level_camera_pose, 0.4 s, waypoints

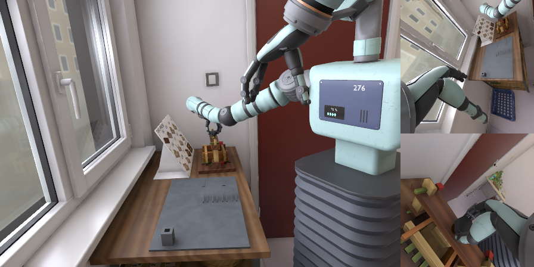R 47 371 1353, 0 100 0, 98 0 21, 35, tips 12 15 104, 18 63 105, 3 63 105. L 123 63 417, 0 100 0, 72 0 -70, 81, tips 13 10 103, 18 -89 104, 3 -90 105. Base. Camera 557, -2 27 96, 100 8 0
R512593588500600500598500521035t500500500i500500500m500500500 L531516354500600500572500430081t500500500i500500500m500500500 B500500500

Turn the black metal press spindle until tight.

R511593588500600500599500515020t502514498i499492498m500496499
